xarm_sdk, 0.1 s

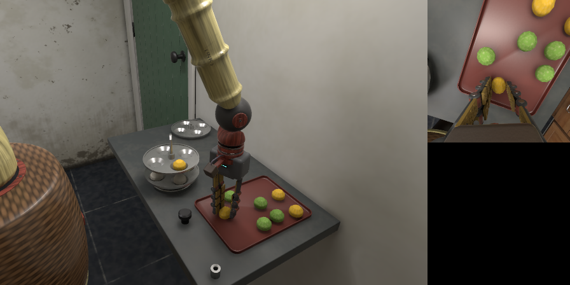R 514 -214 795, -1 0 -100, 26 -96 0, 31. Base. Camera 87 -620 1323, 59 64 -49, 75 -66 4
arm.set_servo_cartesian([514.3, -214.2, 795.4, -180.0, 0.4, 15.3])
arm.set_gripper_position(202)
base.move(0.0, 0.0, 0.0)

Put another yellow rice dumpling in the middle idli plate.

arm.set_servo_cartesian([514.1, -213.4, 806.4, -179.9, 0.5, 15.3])
arm.set_gripper_position(168)
base.move(0.2, 0.2, 0.0)
